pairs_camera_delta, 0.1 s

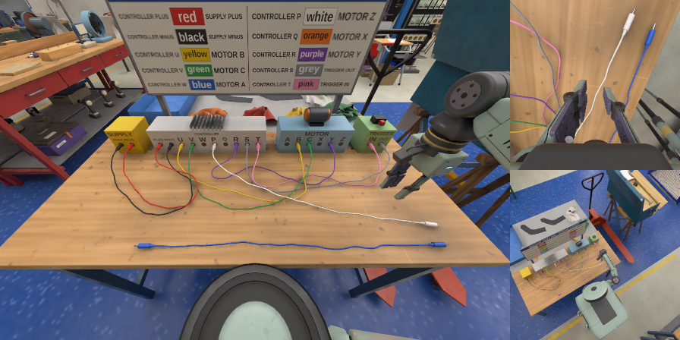R 378 48 453, 1 69 73, 18 71 -68, 28. Base. Head 0 46. Camera 477, 0 -69 -72

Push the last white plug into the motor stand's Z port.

position x=+48 y=+16 z=-12 rotation rx=-0.1 ry=+5.6 rz=+5.0 | base forward=+0 left=+0 turn_left=+0.0 | head pan=+0.2 tilt=-0.1
